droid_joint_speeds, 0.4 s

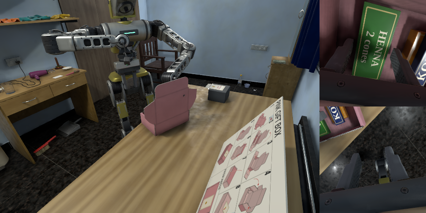R joints 92 39 -93 111 86 -87 72, 419 -130 217, 9 0 -100, 0 -100 0, 40. L joints 66 17 -91 74 63 -69 68, 504 48 24, 16 -5 -99, 10 -99 7, 62. Torso joints 452. Base. Camera 1178 -344 528, -78 38 -49, 46 88 -6

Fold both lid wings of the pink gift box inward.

[0.00, 0.04, 0.03, 0.01, -0.03, 0.07, -0.18, 0.63, 0.08, 0.03, -0.03, 0.10, 0.05, -0.04, 0.06, 0.43, -0.001, 0.000, 0.000, 0.000]
